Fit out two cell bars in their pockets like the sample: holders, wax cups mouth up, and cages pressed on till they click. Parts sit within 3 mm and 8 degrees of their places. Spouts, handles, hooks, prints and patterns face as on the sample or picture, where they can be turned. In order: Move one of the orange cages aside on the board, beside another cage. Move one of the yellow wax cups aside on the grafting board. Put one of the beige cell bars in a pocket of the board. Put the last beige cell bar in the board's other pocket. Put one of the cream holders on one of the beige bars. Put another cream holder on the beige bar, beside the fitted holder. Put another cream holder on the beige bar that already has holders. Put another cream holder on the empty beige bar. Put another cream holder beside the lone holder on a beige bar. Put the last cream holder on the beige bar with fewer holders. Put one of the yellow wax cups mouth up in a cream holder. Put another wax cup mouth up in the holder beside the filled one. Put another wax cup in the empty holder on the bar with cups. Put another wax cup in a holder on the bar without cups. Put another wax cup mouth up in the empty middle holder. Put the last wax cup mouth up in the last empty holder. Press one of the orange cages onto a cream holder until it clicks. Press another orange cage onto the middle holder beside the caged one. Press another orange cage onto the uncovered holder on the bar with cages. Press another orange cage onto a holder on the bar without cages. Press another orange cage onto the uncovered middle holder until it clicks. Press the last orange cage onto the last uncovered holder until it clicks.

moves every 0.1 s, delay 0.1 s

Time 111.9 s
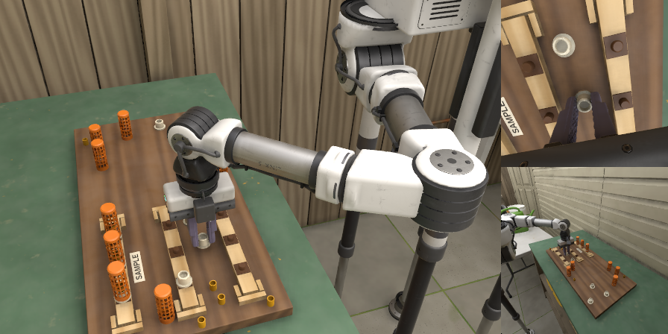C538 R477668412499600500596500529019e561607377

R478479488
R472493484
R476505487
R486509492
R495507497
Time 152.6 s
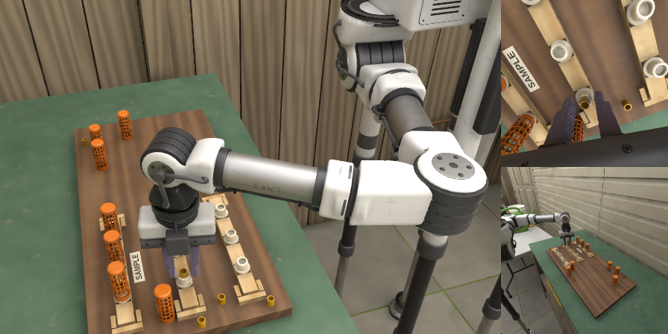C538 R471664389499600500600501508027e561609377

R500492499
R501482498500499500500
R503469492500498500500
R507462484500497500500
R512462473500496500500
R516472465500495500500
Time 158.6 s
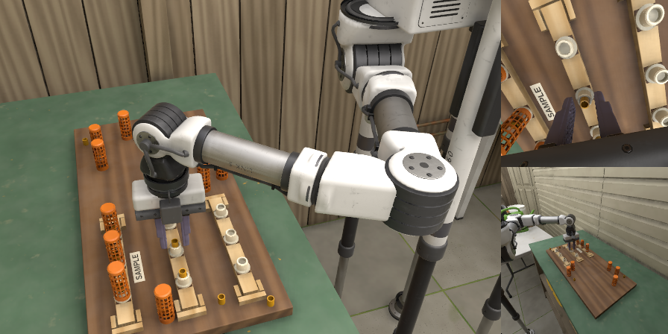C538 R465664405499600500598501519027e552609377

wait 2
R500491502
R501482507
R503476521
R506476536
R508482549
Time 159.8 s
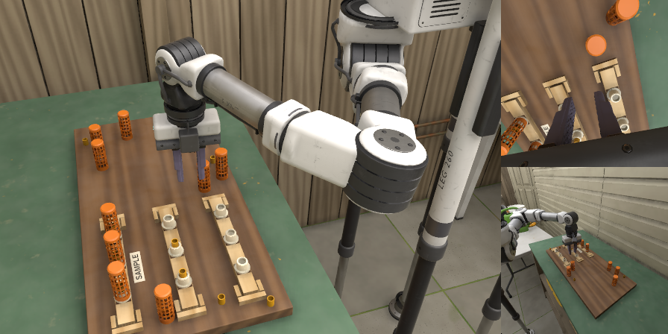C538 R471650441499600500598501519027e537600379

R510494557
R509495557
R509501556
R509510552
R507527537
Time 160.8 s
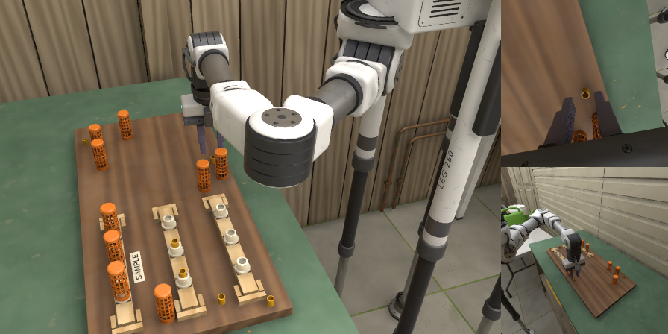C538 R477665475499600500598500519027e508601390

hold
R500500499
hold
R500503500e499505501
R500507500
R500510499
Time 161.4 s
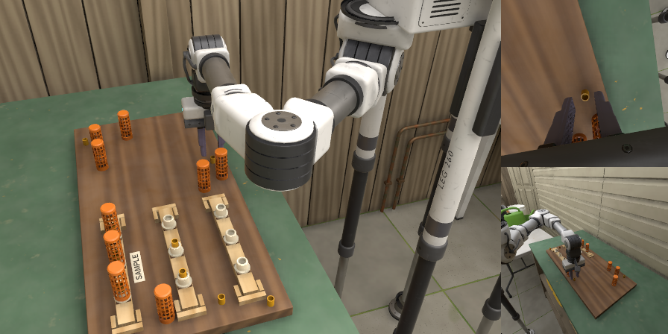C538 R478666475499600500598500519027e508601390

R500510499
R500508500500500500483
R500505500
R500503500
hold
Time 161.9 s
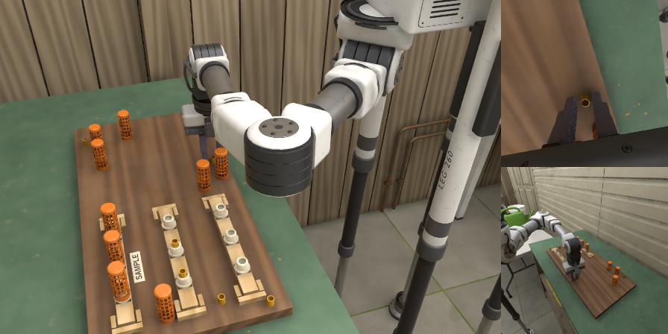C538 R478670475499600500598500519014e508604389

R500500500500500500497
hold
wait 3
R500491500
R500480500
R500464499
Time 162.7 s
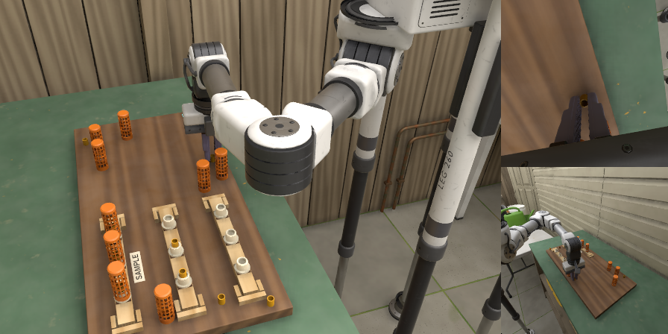C538 R477668475499600500598501519011e508603389

R498455494
R493456480
R488466464
R484481451
R483494445
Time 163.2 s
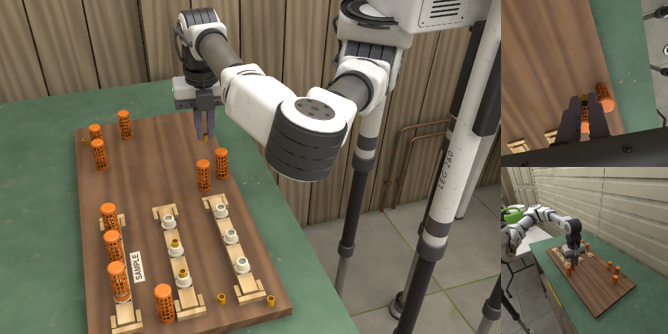C538 R474649465499600501598501519011e516594386

R482501444
R481502444
R481501443
R482504444e522512494
R484514450e517516495
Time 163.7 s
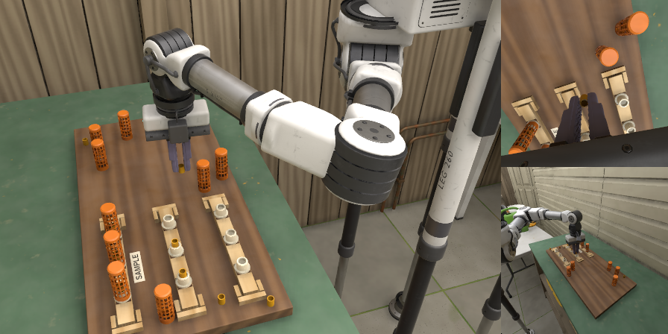C538 R465649436500600500598500519011e534598380

R487524458e514516496
R492527474
R497524488
R499514498
hold
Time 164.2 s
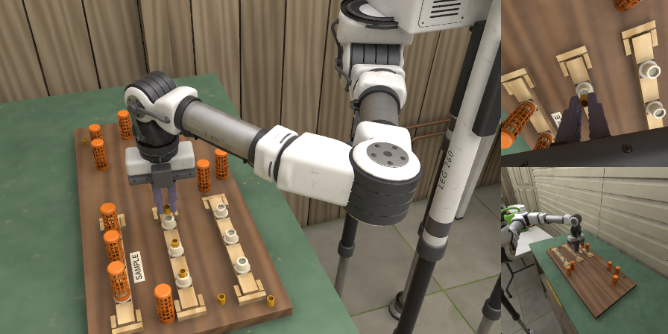C538 R460660422500600500598500519011e540605378

hold
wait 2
R500504500
R500508500
R500510500
R500509500
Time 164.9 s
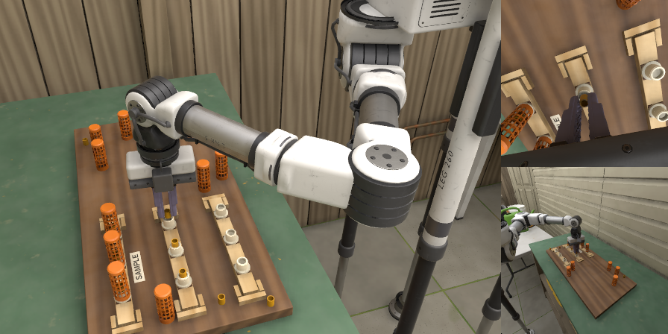C538 R460662422500600500598500519011e540607378

R500506500
hold
hold
R500501500500500500516
R500500500
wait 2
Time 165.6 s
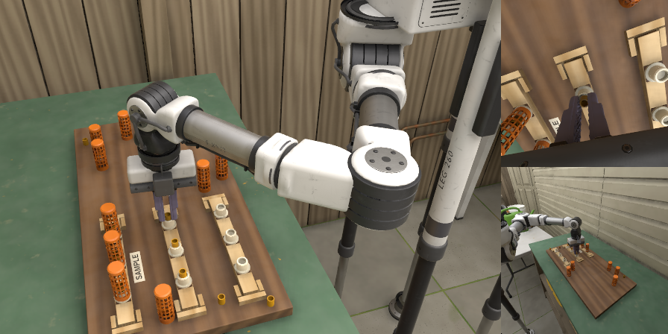C538 R460664422499600500598501519011e540607378

hold
hold
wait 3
R500492500
R502484498500499500500
R510475491500496500500
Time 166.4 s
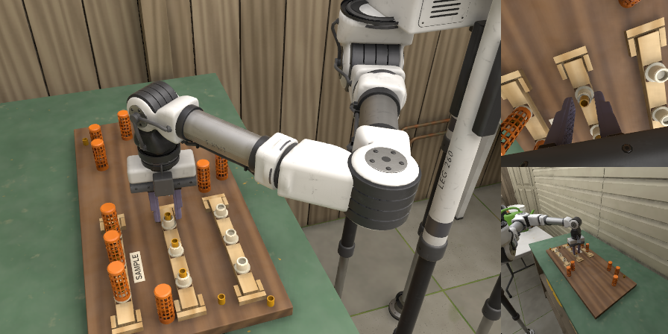C538 R460663422499600500598501519027e540607378

R520473483500493500500
R530483474500489500500
R536497468500487499500
R539507465500486499500
R539510464500486500500
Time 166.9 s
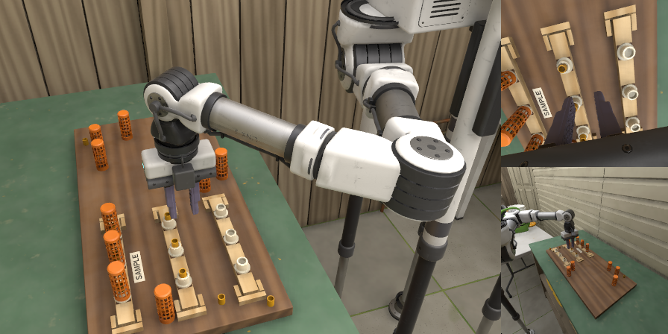C538 R471654412499600500595501532027e555603377

R540511464500486500500e553512507
R540510464500486500500
R539510465500486499500
R539510465500486499500
R537512467500486500500
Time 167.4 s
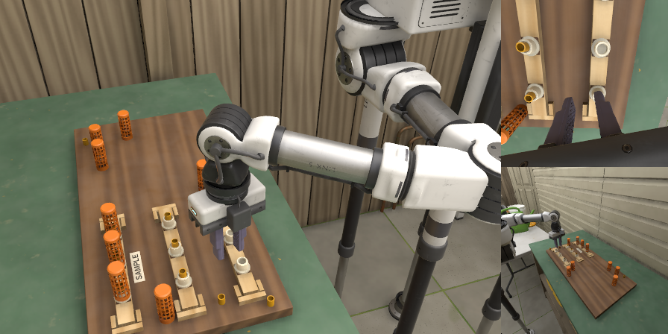C538 R491659394499600500584501554027e581607381

R534513470500487500500
R525513478499491500500
R515512486499495499500
R507508494
R502503497500499500500
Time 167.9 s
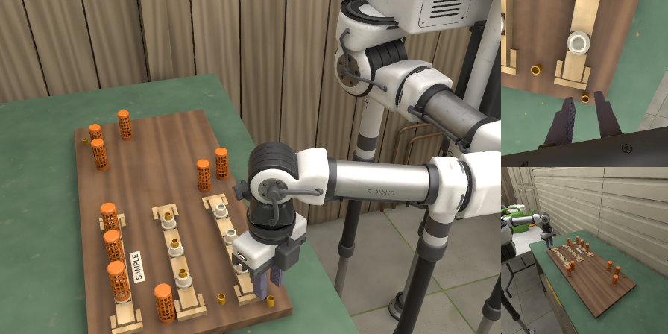C538 R505665381500600499573501569027e596610387

hold
hold
hold
R500504501
R500508500
R500511500
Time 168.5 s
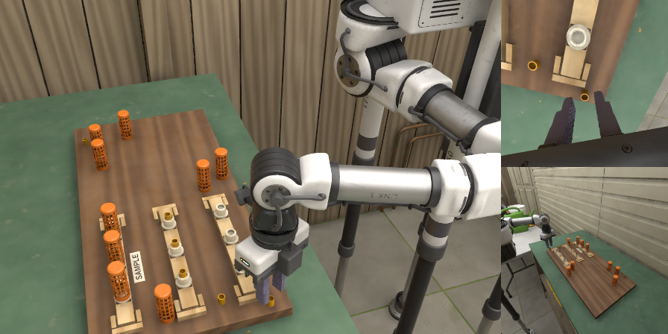C538 R506666380500600499572501569027e597611388

R500510500500500500483
R500506500
R500503500
hold
hold
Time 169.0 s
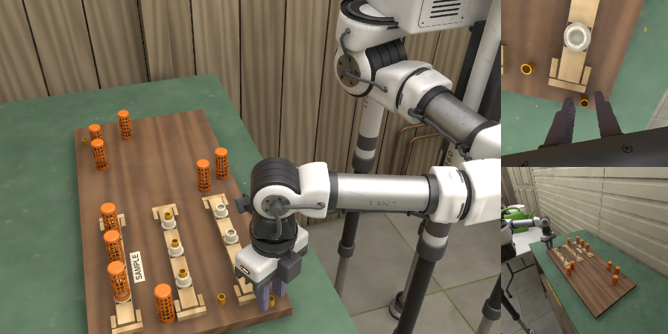C538 R506670380499600499572501569027e597613388

hold
hold
hold
hold
hold
R500491500
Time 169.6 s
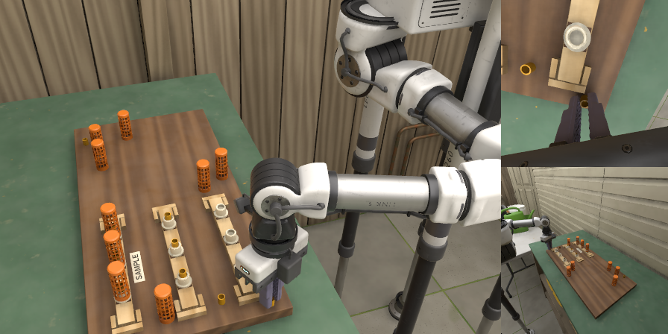C538 R506670380500600499572501569011e597613388

R499480501
R494467508500503500500
R487462517500507500500
R478475529500512499500e476490488
R472494537500515499500e470498486
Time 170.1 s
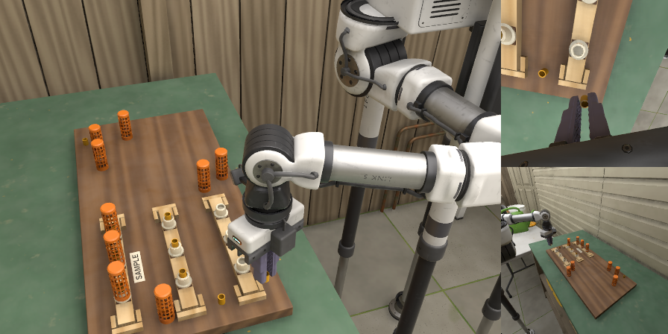C538 R503657385499600499576501565011e595607386

R476509532501514500500
R485513521501509500500
R494508509
hold
hold
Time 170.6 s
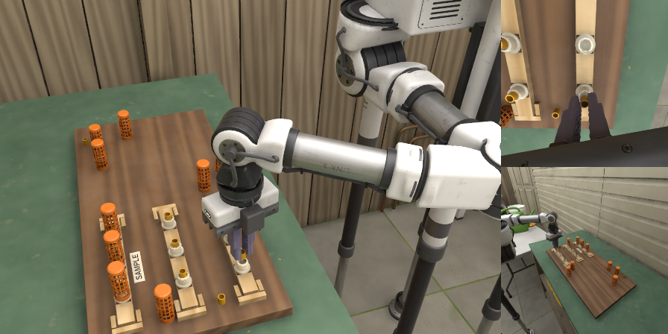C538 R494660396500600500586500552011e584607382

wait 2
R500503500
R500507499
R500510499
R500509500
R500506500
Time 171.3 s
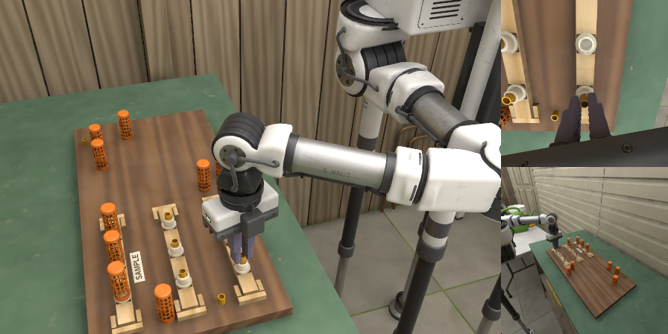C538 R494663396500600500586500552011e584609382

hold
hold
R500501500500500500516
R500500501
hold
hold
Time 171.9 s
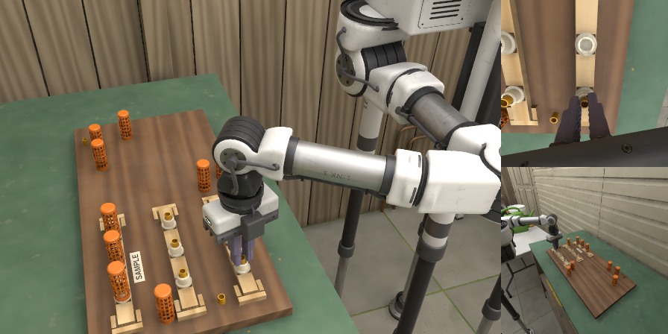C538 R494663396500600500586500552012e584609382

R500499500
hold
hold
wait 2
R499491499
R498483498499498500500
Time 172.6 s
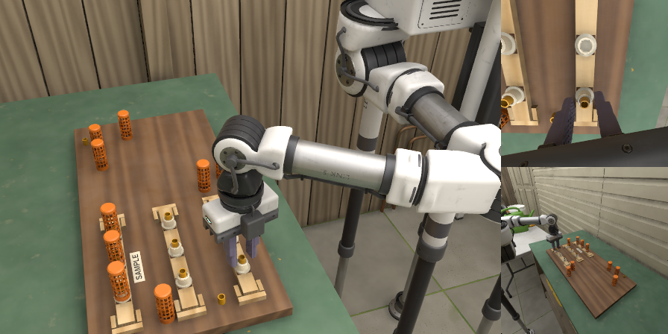C538 R494663396500600500586500552027e584609382

R497481495499491500500
R495487492500485500500
R494495489500481500500
R494502488500480500500
R494506488500480500500
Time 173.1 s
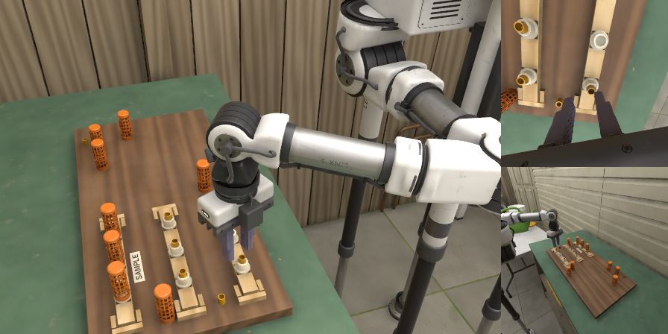C538 R492657393500600499575501566027e582605381

R493506488500480500500e495504498
R493506488500480501500e495507498
R494506488500480501500e496505499
R494506488500480500500
R494508488500480500500
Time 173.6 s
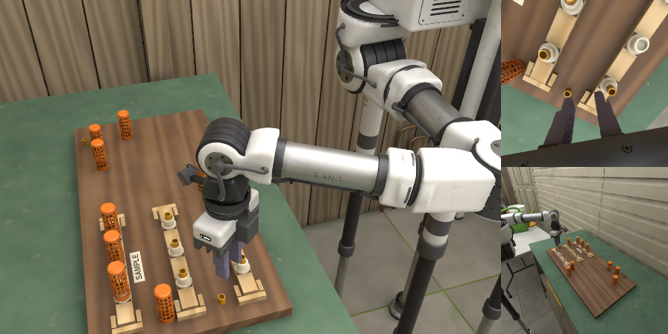C538 R489659387500600500548501588027e580606381

R493506488499481500500
R495508489499482500500
R496510492500486500500
R497512494500491500500
R498509498500496500500
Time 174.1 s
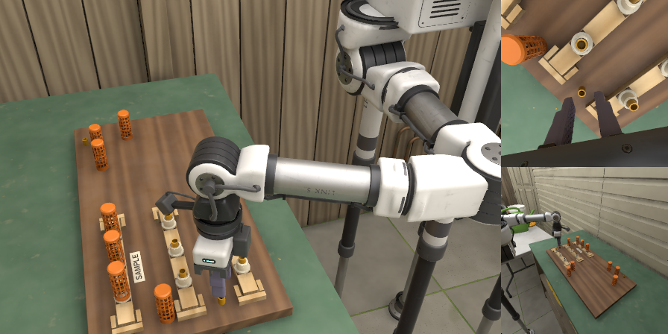C538 R487664382500600499518501598027e577607380

hold
hold
hold
hold
R501504499
R501509499
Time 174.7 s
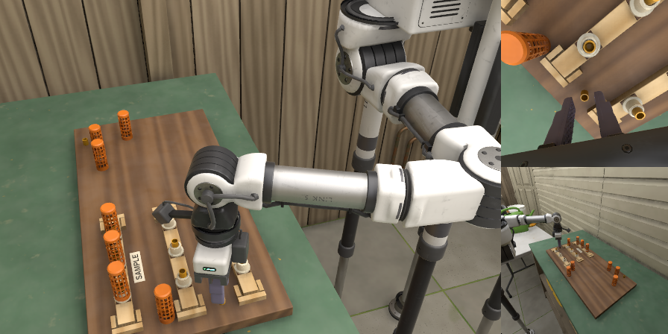C538 R486666381500600499514501599027e577608380

R501511499
R500509500500500500483
R500506500
R500504500
hold
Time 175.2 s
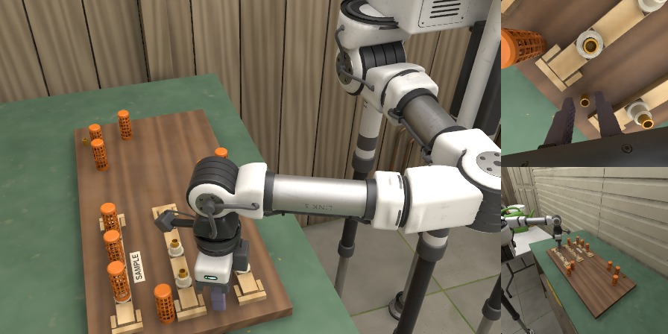C538 R486670381500600499514501599026e577610380

hold
R500500500500500500497
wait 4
R500491500
R500481503500501501500
R501470513500504501500
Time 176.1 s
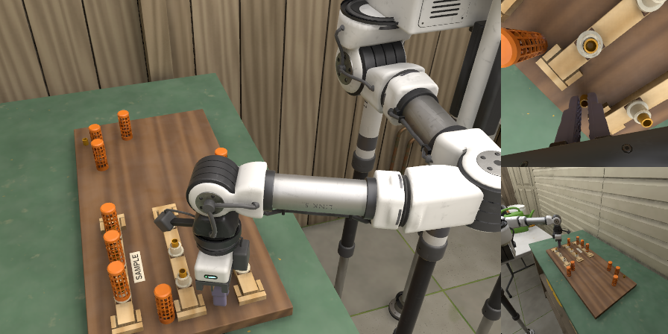C538 R486668381500600499514501599011e577610380

R502466525500507500500e501487500
R504474540500512499500
R504488550500516500500
R505500555500517500500
R505504551501516500500
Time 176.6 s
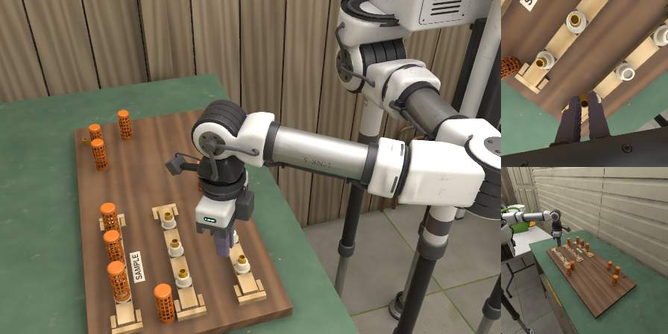C538 R488657401499600499535501594011e576604380

R504508539501512499500
R502510525501508499500
R501507511
R500503504
hold
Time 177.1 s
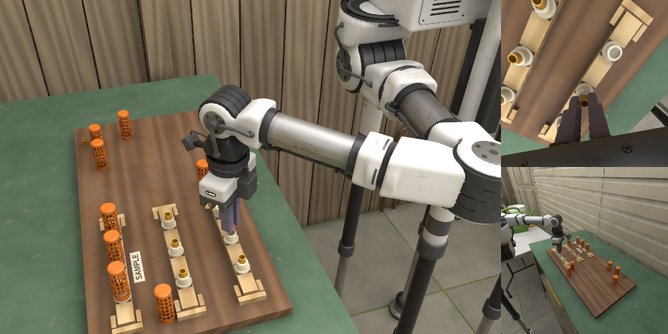C538 R489660413500600500547500589011e573606379

R500500500
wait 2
R500504499
R500508499
R500510499
R500509500
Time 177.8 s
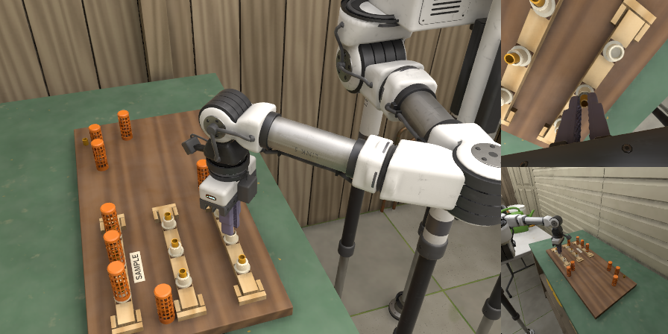C538 R489662412500600500546500589011e573606379

R500506500
hold
hold
R500502500500500500516
R499500500
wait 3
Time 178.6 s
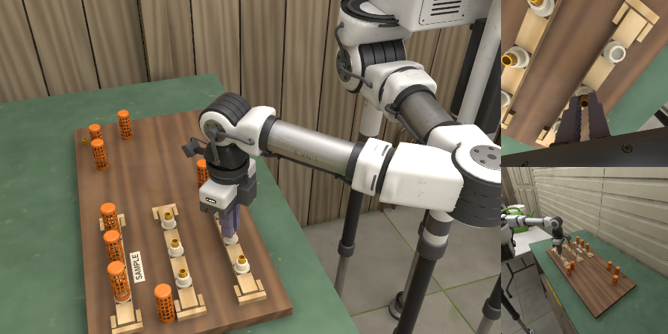C538 R489663413500600500546500589021e573607379

hold
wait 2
R496494504500501500500
R490489510500503500500
R477488521500506500500
R466491531500509500500
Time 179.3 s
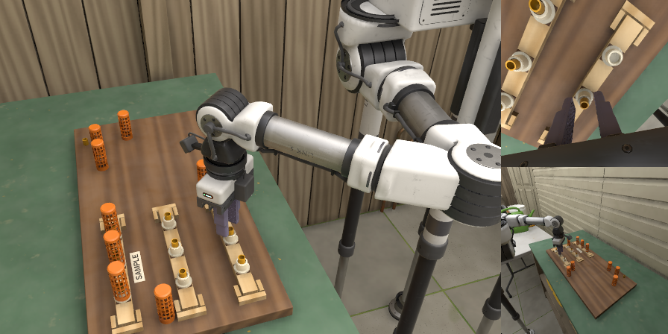C538 R487661414500600500548500588027e571606378

R459492537500511500500e436497497
R457492539500511500500
R457492540500511501500
R457492540500511501500
R457492540500511501500
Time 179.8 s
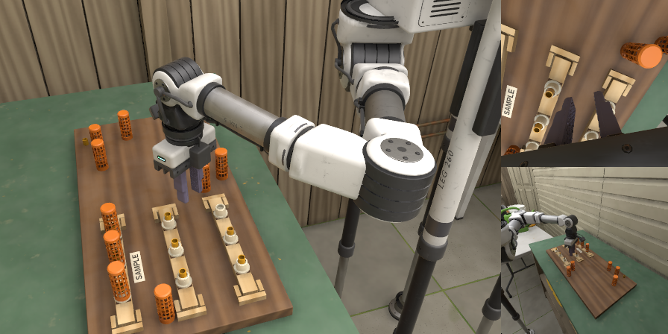C538 R466657434500600500564500577027e534602379

R456492540500512500500
R456492540500512500500
R457492540501511500500
R457492539501511501500
R457492539500511501500
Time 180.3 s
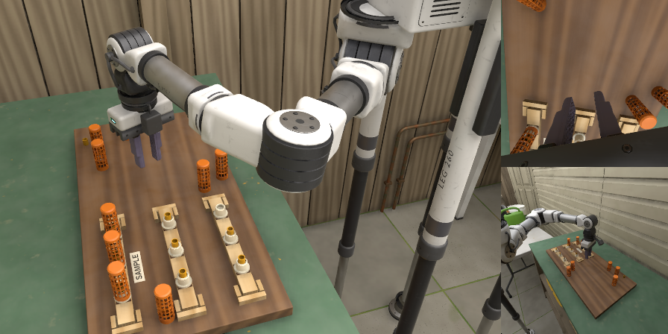C538 R446653452500600500577500564027e510599389

R457492539500512501500
R457492540500512501500
R457492539500511501500e460501540
R457492539500511501500e462499544
R456492539501511500500e465497547
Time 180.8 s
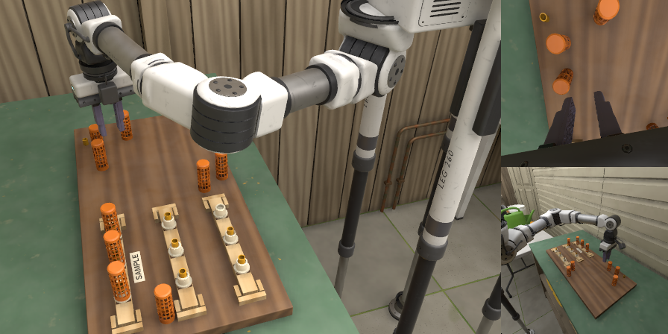C538 R425649472500600499588500547027e487597407

R457493539501511501500e468498548
R462502534500510501500
R469516527500508501500
R481534515500505501500
R492546505
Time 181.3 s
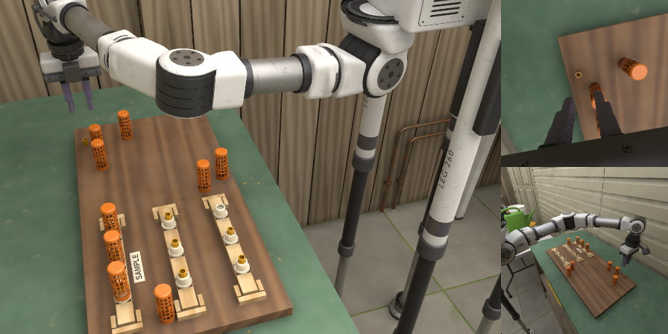C538 R405649490500600500595500531027e472598430

R499543499
R500530499
R500515499
hold
hold
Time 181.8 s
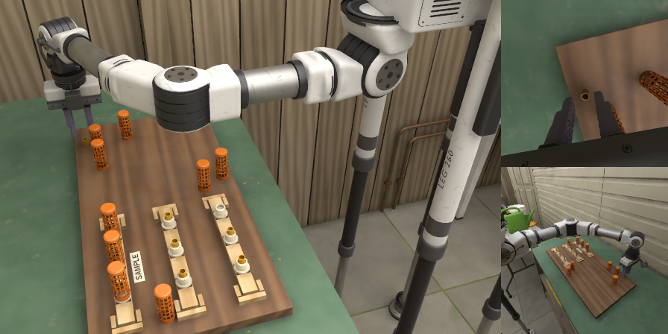C538 R403666492500600500596500529027e471606431

hold
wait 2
R501505500
R501509500
R500511500
R500510500500500500483
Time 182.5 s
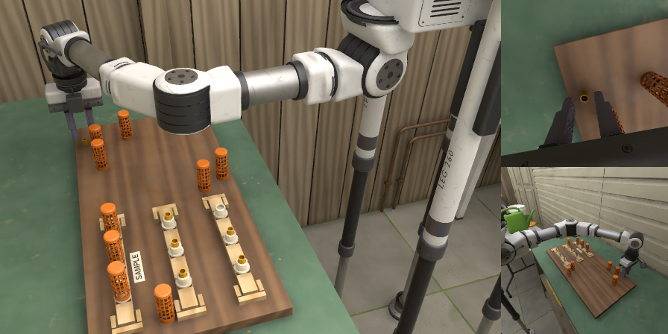C538 R404668492499600500596501529027e471607431

R500507500
R500504500
hold
hold
hold
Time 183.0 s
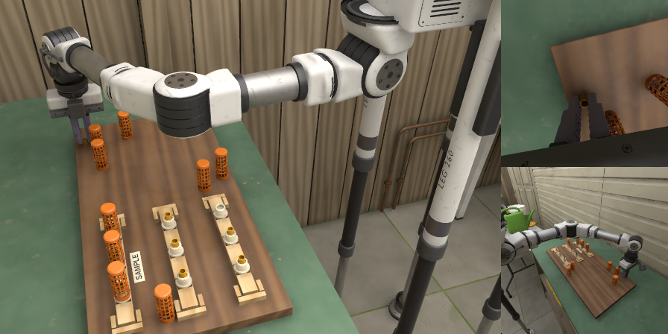C538 R404671492499600500596501529011e471609431

hold
R500491500
R500480500
R500464500
R502453499
R508447494
R518452487
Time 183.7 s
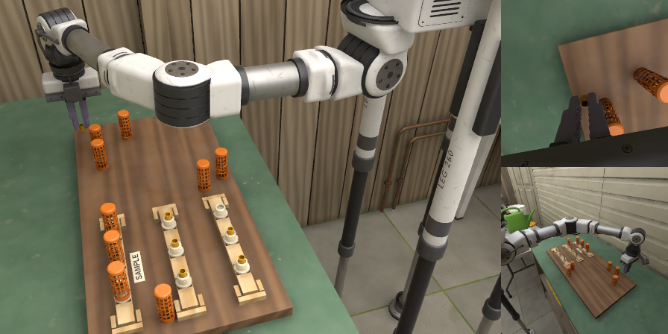C538 R404658492499600500596501529011e471602431

R530471476
R540490469
R546504464
R547507464
R547509464e536509457
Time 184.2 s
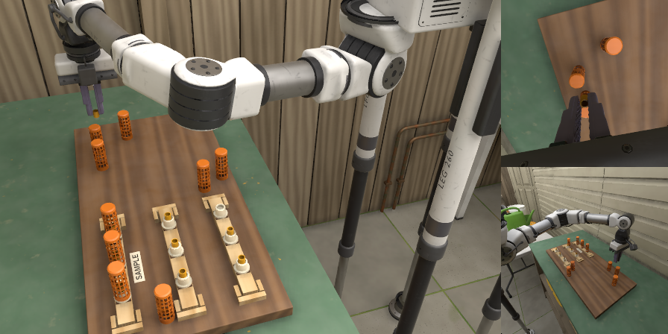C538 R419646480499600500596501529011e482595414

R547510465
R547510465
R547509464499500499500
R547509464
R546510464
